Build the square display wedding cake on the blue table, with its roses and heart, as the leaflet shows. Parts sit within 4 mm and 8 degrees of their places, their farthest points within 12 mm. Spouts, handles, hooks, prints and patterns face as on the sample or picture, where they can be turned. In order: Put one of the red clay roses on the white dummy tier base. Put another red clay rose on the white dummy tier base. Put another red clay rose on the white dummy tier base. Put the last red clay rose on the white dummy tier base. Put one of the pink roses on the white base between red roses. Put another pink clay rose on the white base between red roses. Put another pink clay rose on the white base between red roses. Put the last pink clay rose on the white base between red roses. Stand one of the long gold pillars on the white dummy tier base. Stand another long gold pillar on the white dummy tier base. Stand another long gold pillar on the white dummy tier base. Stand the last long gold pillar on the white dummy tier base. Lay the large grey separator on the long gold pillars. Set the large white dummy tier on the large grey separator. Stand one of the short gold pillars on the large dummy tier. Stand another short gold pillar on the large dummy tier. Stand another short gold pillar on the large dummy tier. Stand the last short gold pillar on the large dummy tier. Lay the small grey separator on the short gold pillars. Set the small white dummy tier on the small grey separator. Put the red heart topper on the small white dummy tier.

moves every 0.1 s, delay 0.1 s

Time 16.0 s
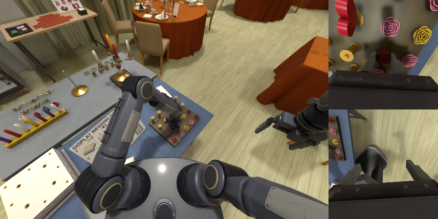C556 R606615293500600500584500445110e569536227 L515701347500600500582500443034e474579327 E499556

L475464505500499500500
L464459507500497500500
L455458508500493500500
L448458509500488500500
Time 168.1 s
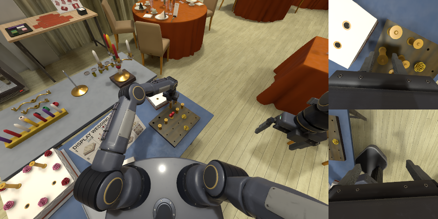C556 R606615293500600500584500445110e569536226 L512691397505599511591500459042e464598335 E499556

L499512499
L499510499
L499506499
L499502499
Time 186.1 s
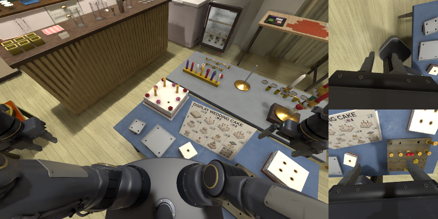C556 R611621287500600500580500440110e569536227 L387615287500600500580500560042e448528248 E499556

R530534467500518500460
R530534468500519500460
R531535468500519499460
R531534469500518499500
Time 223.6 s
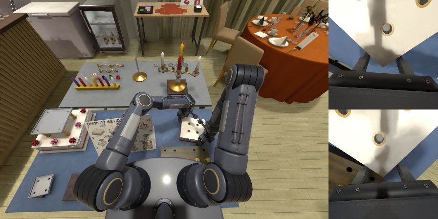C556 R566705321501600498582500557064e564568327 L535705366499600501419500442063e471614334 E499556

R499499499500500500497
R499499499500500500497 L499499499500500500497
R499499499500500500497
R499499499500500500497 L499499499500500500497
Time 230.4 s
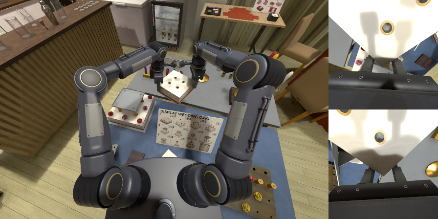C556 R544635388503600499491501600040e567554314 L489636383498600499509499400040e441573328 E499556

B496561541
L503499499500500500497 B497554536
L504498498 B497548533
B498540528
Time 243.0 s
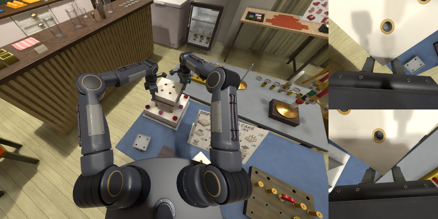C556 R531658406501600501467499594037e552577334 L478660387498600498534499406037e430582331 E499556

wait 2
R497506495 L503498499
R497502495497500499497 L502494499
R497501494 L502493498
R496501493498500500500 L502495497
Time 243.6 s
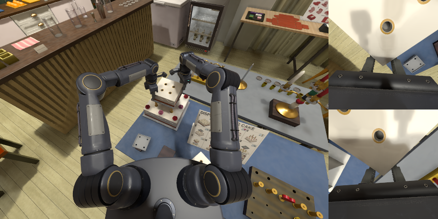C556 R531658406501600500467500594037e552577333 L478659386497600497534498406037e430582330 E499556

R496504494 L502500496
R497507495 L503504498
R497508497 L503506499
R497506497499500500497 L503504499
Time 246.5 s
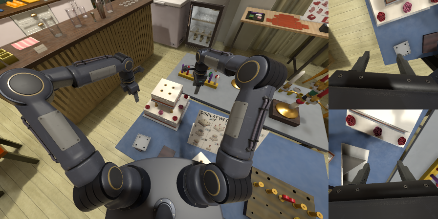C556 R550644386500600499506501600066e566555315 L451638363499600498570499428066e407557303 E499556

R530499464500528500500 L456486456500473500500
R529499464499527500497 L458486456500473500500
R529499463499527500500 L458486455500473500500
R528499463500528500500 L459485453500474500500
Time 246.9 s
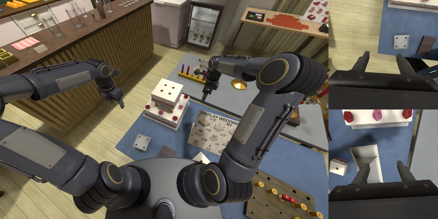C556 R563644371500600499545501589066e572547304 L432632345500600498592499461066e404544278 E499556

R528499463500528500497 L460485453500474500500
R528499463500528500500 L460485452500473501500
R528499462500527500497 L461485451500473501500
R527499463500527500500 L463486451500474501500
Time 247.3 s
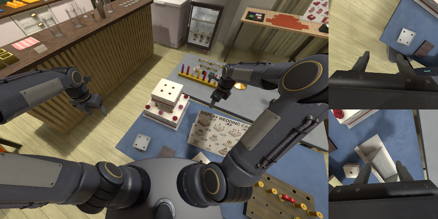C556 R575644356499600499577501564060e575541292 L415626326501600499600499499066e416534255 E499556

R527499462500528500497 L463486449500473500500e547489474
R526499461500528500500 L464485448500473500500
R525500462500527500497 L466485450500475501500
R525500461499528500500 L469487453500478501500
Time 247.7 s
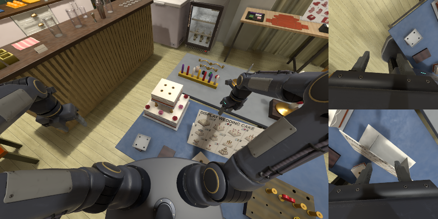C556 R586644341499600500596501529054e577536281 L400620306501600500593499537066e435529244 E499556

R525500461499528499497 L474489459499483501500
R525502460500528499500 L480492469499489501500
R524505460500527500497 L487494479
R523509460500528500500 L492497487500499500500
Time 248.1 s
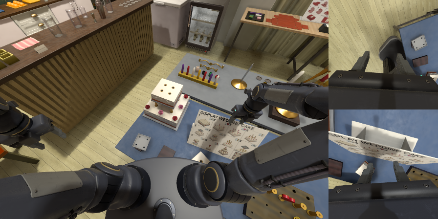C556 R596645325499600500599501490048e578534269 L389615289500600500581500559066e445529242 E499556

R523514461500527500497
R523520460500528499500 L499500498
R522524459499528499500
R521527460499527500500
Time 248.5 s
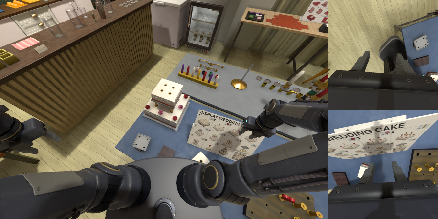C556 R606650309499600501587501451042e579534264 L387615286500600500580500560066e445529242 E499556

R521529460500527500500
R521530459500527500500
R521530458500528499500
R521530458499528499500
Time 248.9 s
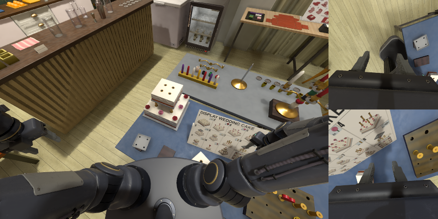C556 R615662292499600501561501421042e582536270 L387615286500600500580500560066e445529242 E499556

R520530458500527500500
R520531457500527500500
R519530457500527500500
R517528460500523499500
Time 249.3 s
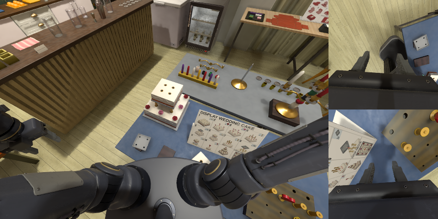C556 R623675275499600501526501404042e594544276 L387615286500600500580500560066e445529242 E499556

R515525464500516499500
R512519471500508499500
R508513480500503500500
R504507488
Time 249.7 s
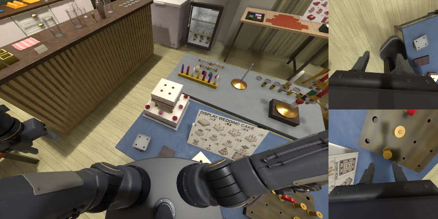C556 R629686260500600501502501400042e607553271 L387615286500600500580500560066e445529242 E499556

R501503495
hold
hold
hold
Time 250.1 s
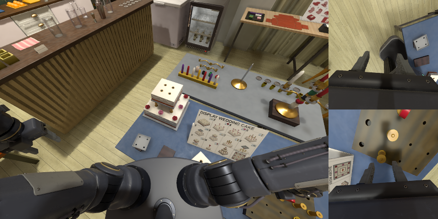C556 R631688257500600501502501400042e609555269 L387615286500600500580500560066e445529242 E499556

hold
hold
L499501500
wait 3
R502507502
R504514503
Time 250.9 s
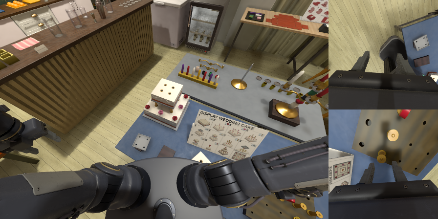C556 R631688257500600501502501400042e609555269 L387615286500600500580500560066e445529242 E499556

R504517502
R502516501
R500514500 L499500500
R499513500
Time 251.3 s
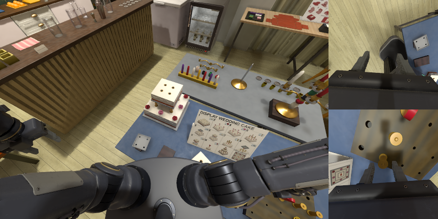C556 R632694258500600500502500400042e614560269 L387615286500600500580500560066e445529242 E498556

R499512500
R500512500
R499512499
R500511500
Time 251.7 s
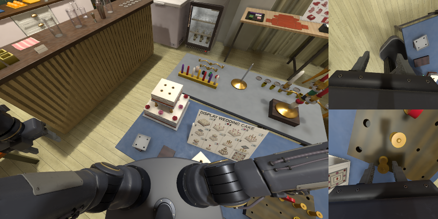C556 R632700258500600500502500400042e617565268 L387615286500600500580500560066e445529242 E499556

R499507500
hold
hold
R500499499500500500479
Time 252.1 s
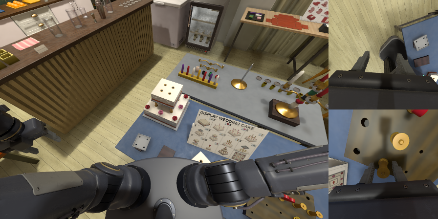C556 R632703258500600501502501400042e619568267 L387615286500600500580500560066e445529242 E499556

hold
hold
hold
hold
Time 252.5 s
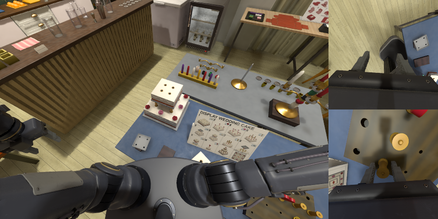C556 R632703258500600500502500400031e619568267 L387615286500600500580500560066e445529242 E499556

hold
hold
R499500500500500500495
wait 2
R499496500
R500491500
R500483500
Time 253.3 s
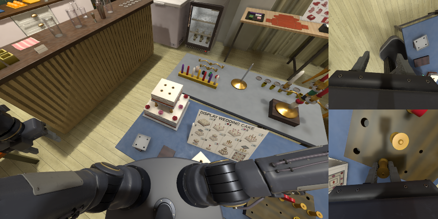C556 R632703258500600501502501400025e619567267 L387615286500600500580500560066e445529242 E499556

R498477501
R493474508
R487472518499499500500
R479468529499495500500
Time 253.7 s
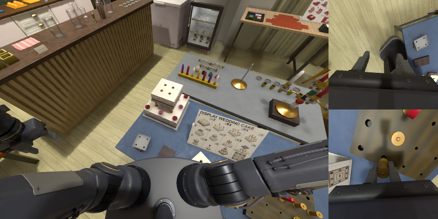C556 R631694260500600501502501400025e614560270 L387615286500600500580500560066e445529242 E499556

R472465538500490500500
R468464542500486500500
R466465544500484500500e455469506
R465466546500483501500e458471492
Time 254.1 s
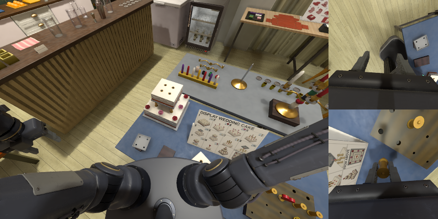C556 R621681274500600500514500401025e598547278 L387615286499600500580500560066e445529242 E499556

R465467545500482501500e463475483
R464465545500482500500e467478477
R463465544500482500500
R462466544501482500500
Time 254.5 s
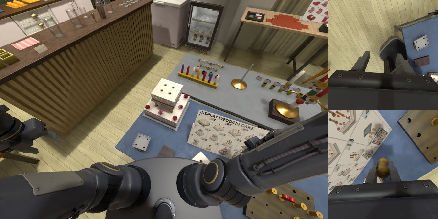C556 R606667292500600500538500408025e582536272 L387615286500600500580500560066e445529242 E499556

R462466544501482500500
R461465544500482500500
R462467542500482501500
R461467542500482501500
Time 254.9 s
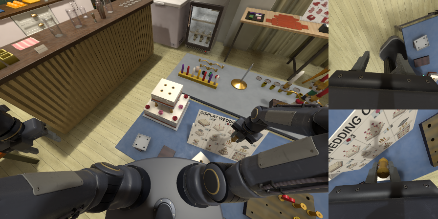C556 R591652310501600500561499420025e577533263 L387615286500600500580500560066e445529242 E499556

R459468542500482501500
R457471543500481500500
R455477543501480500500
R454485543501480501500
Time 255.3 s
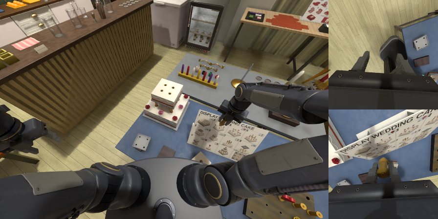C556 R574639328501600500579499439025e575533266 L387615286500600500580500560066e445529242 E499556

R452490545500479501500
R452495545500479500500
R451497543500480500500
R450498542501480501500
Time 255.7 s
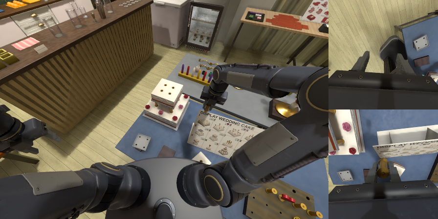C556 R555635346501600499594499465025e568534282 L387615286500600500580500560066e445529242 E499556

R449498542501479501500
R449498541501479500500
R449498539500480500500
R448497540500480501500
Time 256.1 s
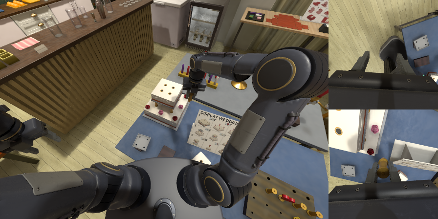C556 R534634364500600500600500494025e558540299 L387615286500600500580500560066e445529242 E499556

R448498539501480501500
R448498537501480500500
R450498535501481500500
R456498530501486500500
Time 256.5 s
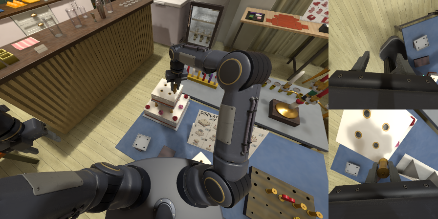C556 R512633380500600499597500523025e545550314 L387615286500600500580500560066e446529241 E499556

R465498524501491501500
R476497516
R485498511
R493499505
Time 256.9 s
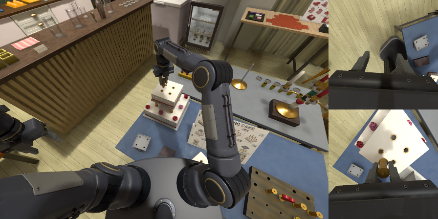C556 R496633390500600500593500537025e534562322 L387615286500600500580500560066e446529241 E499556

R498499501
hold
R501499499
hold
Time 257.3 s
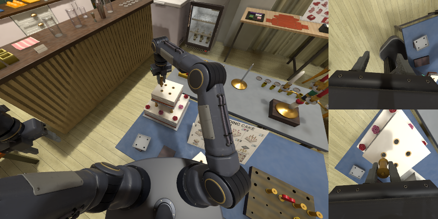C556 R494633392500600500593500537025e532564324 L387615286500600500580500560066e446529241 E499556

hold
R502499499
R503499498
hold
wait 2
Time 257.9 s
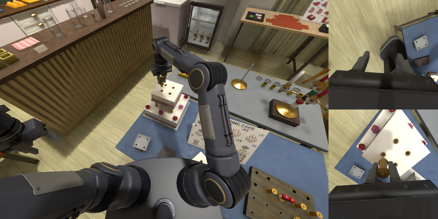C556 R495633392500600500593500537025e532564324 L387615286500600500580500560066e446529241 E499556

R501504499
R501510499
R501519499
R501524499
R501521499
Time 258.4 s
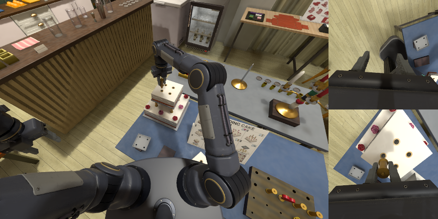C556 R495637392500600500593500537025e532564324 L387615286500600500580500560066e446529241 E499556

R501514499
R501509499
R501509499
R501511499
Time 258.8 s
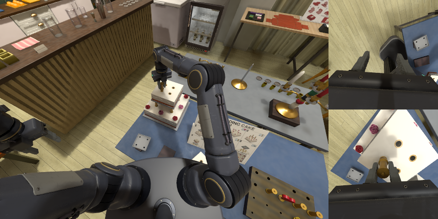C556 R495644392499600500593500537025e532566325 L387615286500600500580500560066e446529241 E499556

R501511499
R501510499
R501508499
hold
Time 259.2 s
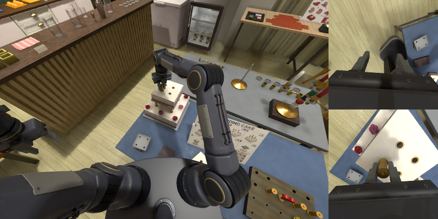C556 R495648392499600500593500537025e532567326 L387615286500600500580500560066e446529241 E499556

hold
R503501499 L501499499
R504500499
R504499499500500499500
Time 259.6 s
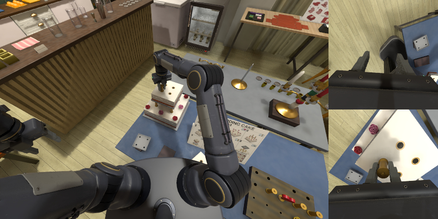C556 R495648392499600500593501537025e532568326 L387615286500600500580500560066e446529242 E499556

R503499499500500499517
hold
hold
hold
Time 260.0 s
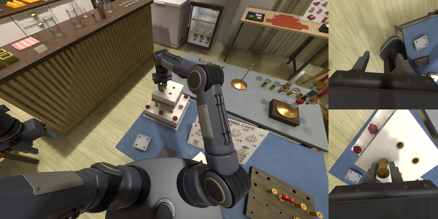C556 R495648392500600500593500537037e532568326 L387615286500600500580500560066e446529241 E499556

R501498499
R501491499
R501482499
R500474499
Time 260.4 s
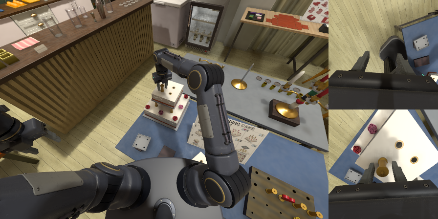C556 R496646392500600500593500537042e532567326 L387615286500600500580500560066e446529241 E499556

R503470498
R514472493
R529477488500501500500
R546486481501507500500
